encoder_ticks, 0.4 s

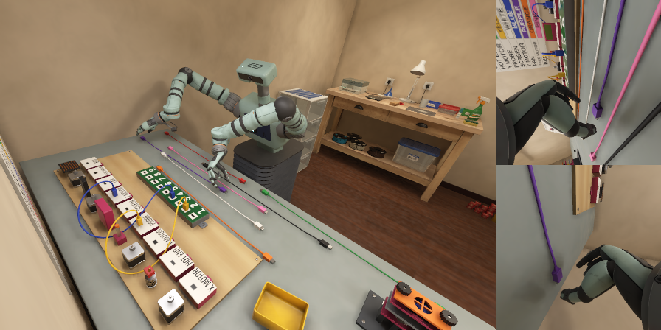R joints 138 74 -128 107 -154 83 -148, 647 -374 43, 6 -70 -71, 100 5 3, 32, tips 12 8 104, 13 70 105, 5 36 62. L joints 141 46 -124 104 -144 103 -139, 618 205 39, -2 71 -70, -100 -6 -3, 32, tips 13 -8 104, 13 -70 106, 6 -36 62. Torso joints 87. Base. Camera 1130 726 565, -68 -53 -51, -67 74 12
3613,2893,596,3265,291,2995,359,32,12,8,104,13,70,105,5,36,62,3652,2577,641,3236,411,3218,472,32,13,-8,104,13,-70,106,6,-36,62,87,0,0,2048

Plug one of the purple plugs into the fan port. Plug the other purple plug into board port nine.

3603,2893,598,3259,288,2984,365,32,13,8,104,13,71,105,5,36,62,3650,2577,642,3236,411,3216,474,33,13,-8,104,13,-71,106,6,-36,63,87,0,0,2048
